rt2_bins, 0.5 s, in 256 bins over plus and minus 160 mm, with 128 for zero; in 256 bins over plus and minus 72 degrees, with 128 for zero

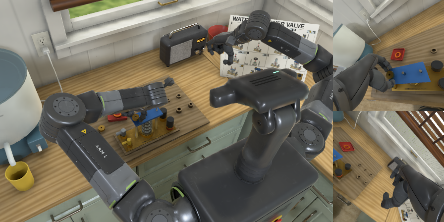R 458 -292 303, 0 0 -100, 98 21 0, 31, tips 16 15 107, 16 78 108, 6 44 74, -10 40 66, -21 39 60. L 467 55 153, 0 -1 -100, -93 -38 0, 33, tips 15 -23 124, 24 -71 125, 6 -71 125, -10 -40 66, -22 -39 59. Base. Camera -178 337 994, 55 -36 -75, -50 -87 5

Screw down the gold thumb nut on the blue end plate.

0 128 128 128 128 128 128 173 128 128 128 128 128 128 128 128 128 128 128 128 128 128 128 128 128 127 129 128 234 198 128 123 128 128 135 128 128 133 128 128 128 128 128 128 128 128 128 128
